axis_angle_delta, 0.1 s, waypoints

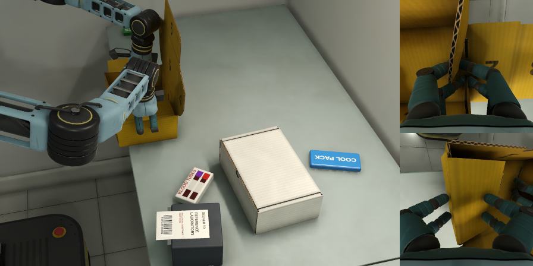R 470 -28 67, 0 36 -93, 0 93 36, 54, tips 19 -35 118, 19 35 118, -19 35 117, -19 -36 118. L 474 184 15, -20 1 -98, 5 100 0, 0, tips 18 -6 122, 19 -19 129, -19 -6 124, -19 8 124. Base. Camera 386 -1104 1003, 16 72 -68, 97 -22 -1

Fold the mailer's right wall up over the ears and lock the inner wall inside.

right position: 0.2 0.1 -1.9; rotation: -1.00 0.00 0.00 20.6; gripper: 5.4; thumb: 0.0 -0.1 -0.1; index: 0.0 0.2 0.2; middle: 0.0 0.2 0.1; ring: 0.0 0.0 -0.1
left position: -0.2 0.0 -1.0; rotation: 0.07 0.98 -0.19 0.7; thumb: 0.0 -1.6 -1.4; index: 0.0 2.0 -0.8; middle: 0.0 1.1 -0.4; ring: 0.0 -1.3 -0.5
base: 0.0 0.0 0.0
